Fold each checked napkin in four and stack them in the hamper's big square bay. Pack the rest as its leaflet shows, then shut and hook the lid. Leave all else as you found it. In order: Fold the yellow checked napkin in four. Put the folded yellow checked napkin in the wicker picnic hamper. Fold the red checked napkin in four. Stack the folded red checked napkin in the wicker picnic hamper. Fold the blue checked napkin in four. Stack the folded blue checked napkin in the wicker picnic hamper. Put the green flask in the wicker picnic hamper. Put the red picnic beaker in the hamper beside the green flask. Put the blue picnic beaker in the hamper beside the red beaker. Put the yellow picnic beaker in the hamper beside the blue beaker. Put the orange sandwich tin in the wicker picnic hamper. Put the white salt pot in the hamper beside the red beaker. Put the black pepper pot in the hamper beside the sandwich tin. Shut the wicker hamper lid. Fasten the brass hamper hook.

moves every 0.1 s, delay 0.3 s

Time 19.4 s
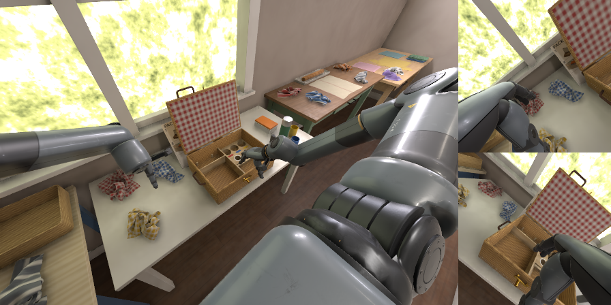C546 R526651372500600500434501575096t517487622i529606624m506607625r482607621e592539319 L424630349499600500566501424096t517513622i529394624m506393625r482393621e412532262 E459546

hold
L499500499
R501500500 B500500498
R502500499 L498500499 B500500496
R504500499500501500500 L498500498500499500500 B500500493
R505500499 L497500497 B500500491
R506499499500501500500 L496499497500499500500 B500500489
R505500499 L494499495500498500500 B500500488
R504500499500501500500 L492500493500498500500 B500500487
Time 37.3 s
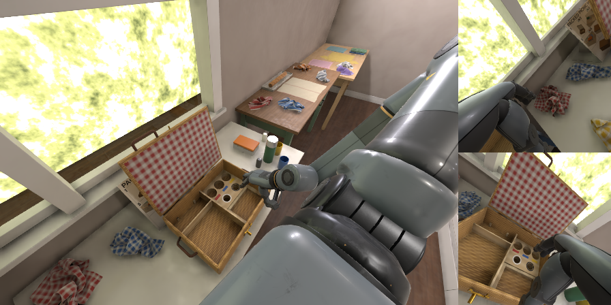C546 R525642335500600500431500572096t517487622i529606623m506607625r482607621e590519312 L369643228500600500557500418096t517513622i529394623m506393625r482393621e403531154 E459546

B500500561
B500500551
B500500539
R501500500 B500500525
R502501500 L500499501 B500500510
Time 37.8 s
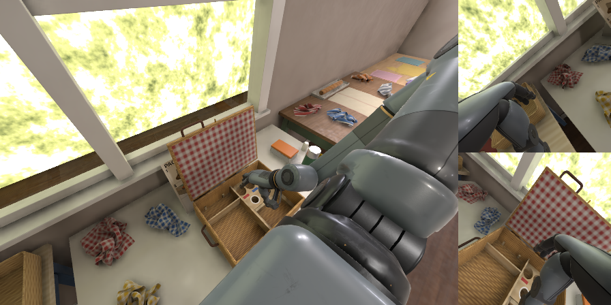C546 R525642335500600500431500572096t517487622i529606623m506607625r482607621e589519312 L369643228500600500557500418096t517513622i529394623m506393625r482393621e404531154 E459546

L500499502
hold
hold
R500499500
hold
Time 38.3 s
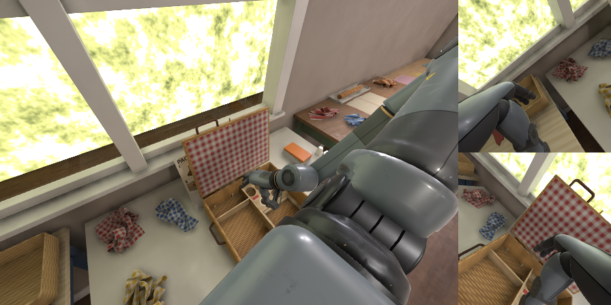C546 R525643334500600500431500572096t517487622i529606623m506607625r482607621e587519314 L369643228500600500557500418096t517513622i529394623m506393625r482393621e405531152 E459546

hold
hold
hold
E506502
E528510
E560522
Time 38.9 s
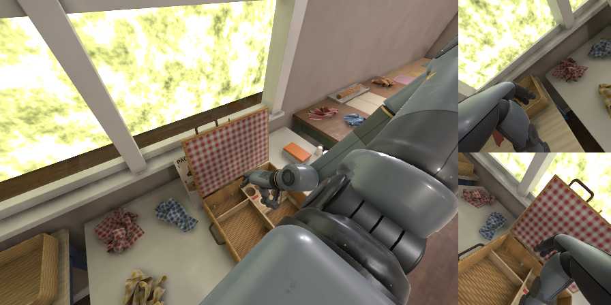C546 R525642334500600500431500572096t517487622i529606623m506607625r482607621e587519314 L369643228500600500557500418096t517513622i529394623m506393625r482393621e405531152 E459546

E593534
E616542
E625545
E617543
E593534
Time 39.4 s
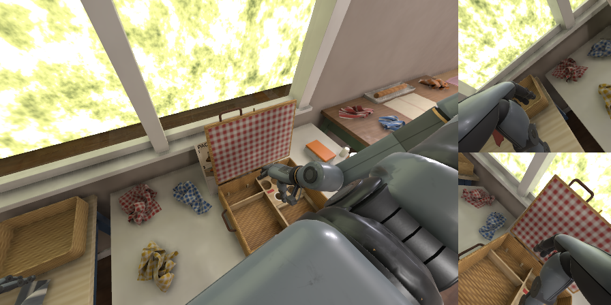C550 R546641328500600500448500585096t517487622i529606623m506607625r482607621e602518295 L371641256500600500539500408096t517513622i529394623m506393625r482393621e391530174 E471550

E559521
hold
hold
hold
hold
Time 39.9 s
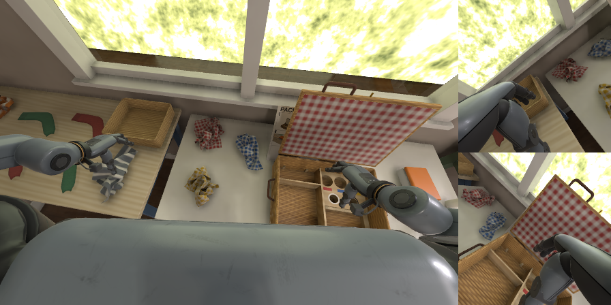C562 R590638291500600500502500600096t517487622i529606623m506607625r482607621e620514233 L404638325500600500483500401096t517513622i529394623m506393625r482393621e376526245 E503562

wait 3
Lm500505500r500501500
Lm500529496r502518501
Lm500553478r504547491
Li500501500m500553461r505562462
Lm500532457r503545447
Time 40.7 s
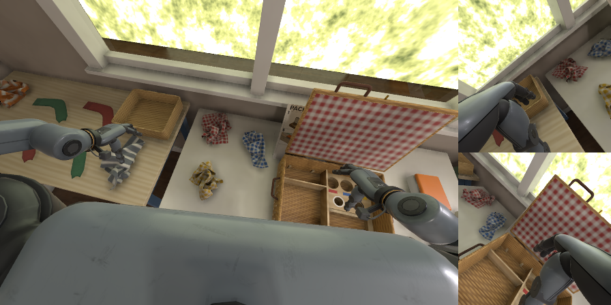C563 R592638288500600500506500600096t517487622i529606623m506607625r482607621e619514228 L408638329500600500479500402096t517513622i529394623m506397625r482394621e377526250 E506563

Lm500511472
Lm500501489r500502481
Lm500501496r500500494
hold
Rm500495500r500499500
